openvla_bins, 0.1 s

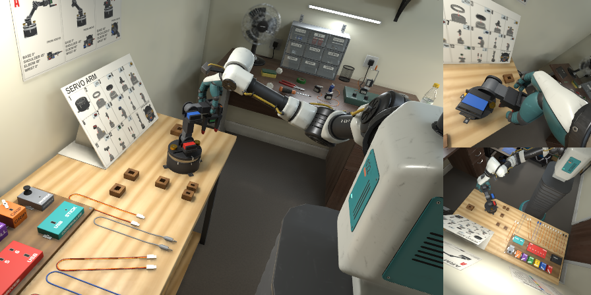R -48 -147 1147, -21 83 52, -48 -55 68, 59, tips 15 10 124, 24 83 126, 7 84 126, -10 40 66, -21 39 60. Base. Camera 758, 17 -82 -55

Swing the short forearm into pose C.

131 119 122 128 128 128 156 128 128 128 128 128 128 128 128 128 128 128 128 128 128 128 128 128 128
